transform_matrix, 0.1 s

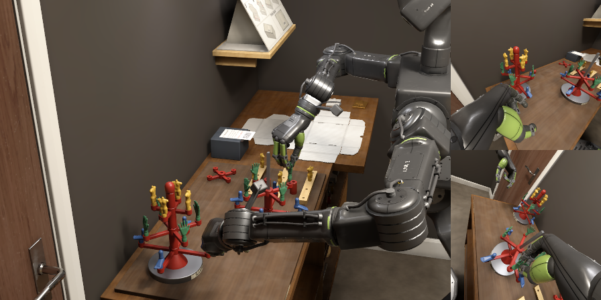R 369 -32 192, 1 1 -100, 70 71 2, 0, tips 15 39 124, 23 54 125, 5 54 125, -10 43 56, -22 42 51. L 414 352 165, -19 -58 -79, -95 31 0, 23, tips 15 -20 125, 15 -73 125, 7 -43 74, -10 -41 66, -22 -39 60. Base. Camera 82 1457 926, 27 -87 -42, -96 -29 -3
right matrix: -0.712 0.702 0.012 0.369 0.702 0.712 0.010 -0.032 -0.001 0.015 -1.000 0.192; gripper: 0.000; thumb: 0.015 0.039 0.124; index: 0.023 0.054 0.125; middle: 0.005 0.054 0.125; ring: -0.010 0.043 0.056; little: -0.022 0.042 0.051
left matrix: -0.247 -0.950 -0.190 0.414 -0.754 0.312 -0.578 0.352 0.609 0.000 -0.793 0.165; gripper: 0.023; thumb: 0.015 -0.020 0.125; index: 0.015 -0.073 0.125; middle: 0.007 -0.043 0.074; ring: -0.010 -0.041 0.066; little: -0.022 -0.039 0.060
base: 0.000 0.000 0.000

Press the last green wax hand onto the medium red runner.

right matrix: -0.712 0.702 0.010 0.369 0.702 0.712 0.009 -0.031 -0.001 0.014 -1.000 0.192; thumb: 0.018 0.059 0.116; index: 0.021 0.043 0.121; middle: 0.005 0.045 0.120; ring: -0.010 0.043 0.055
left matrix: -0.247 -0.950 -0.190 0.414 -0.754 0.312 -0.578 0.352 0.609 0.001 -0.793 0.165; thumb: 0.015 -0.021 0.125; index: 0.016 -0.073 0.125; middle: 0.006 -0.044 0.074; little: -0.021 -0.039 0.059
